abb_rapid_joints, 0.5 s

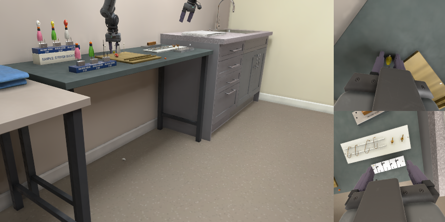R joints 35 92 -99 119 -6 -27 93, 256 -450 1043, 34 0 -94, 0 -100 0, 94. L joints 32 3 -55 32 -32 -33 23, 473 72 834, 11 -14 -98, -77 -64 0, 30. Torso joints 721. Base. Camera -908 1319 1099, 56 -75 -35, -80 -60 3
T_ROB_R: MoveAbsJ [34.8,92.0,-99.1,118.9,-6.3,-26.8,92.7], vmax, fine, tool0;
T_ROB_R: g_MoveTo 94.0;
T_ROB_L: MoveAbsJ [31.5,2.8,-54.8,31.7,-32.2,-33.2,23.4], vmax, fine, tool0;
T_ROB_L: g_MoveTo 30.3;
Set_torso [720.5];
Set_base [0.0,0.0,0.0];

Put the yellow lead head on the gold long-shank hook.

T_ROB_L: g_MoveTo 0.3;
